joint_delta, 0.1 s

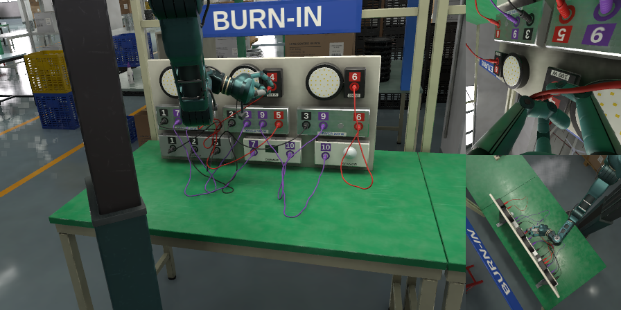R joints -68 23 80 -73 -102 -6, 472 373 327, 96 18 -20, -12 95 27, 22, tips 0 30 106, 13 7 148, -11 7 149. Torso joints 831. Base. Camera -152 -895 676, 32 87 -39, 93 -37 -7

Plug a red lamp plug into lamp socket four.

R506502489505512510485t500500500i480485484m515494492 B500500500
